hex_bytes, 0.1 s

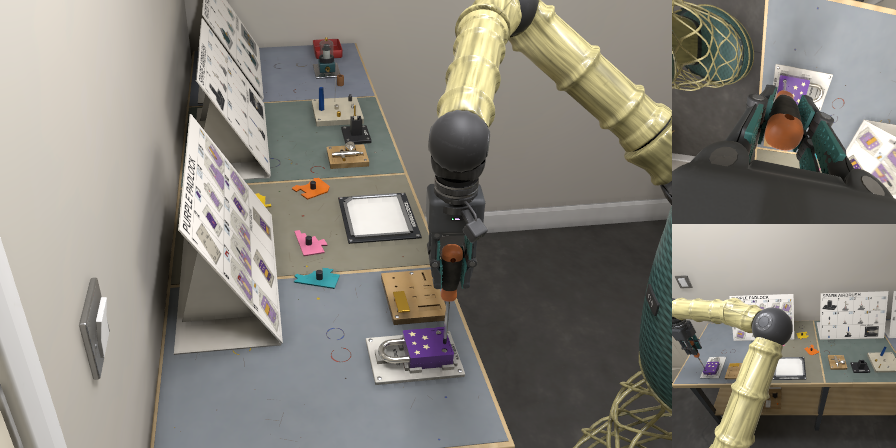R 175 722 937, 3 100 2, -100 3 1, 30. Base. Camera 930, 0 56 83, 100 1 0

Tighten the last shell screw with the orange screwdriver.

7EB8008047F87F2595D00800800800
